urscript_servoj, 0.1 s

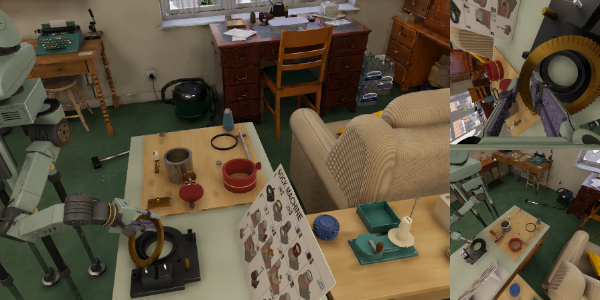R joints 107 66 -58 95 -78 89 46, 582 -414 147, 65 34 -68, -60 -31 -73, 23. Torso joints 611. Base. Camera 720 -1187 942, 11 80 -59, 98 -17 -5
servoj([1.8759, 1.1517, -1.0131, 1.6641, -1.3688, 1.5536, 0.8086])
rq_move(206)
set_torso([0.611])
set_base([0.000, 0.000, 0.0000])

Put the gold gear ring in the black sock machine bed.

servoj([1.8281, 1.2197, -1.0709, 1.6745, -1.4392, 1.5678, 0.8757])
rq_move(255)
set_base([0.000, 0.000, 0.0001])
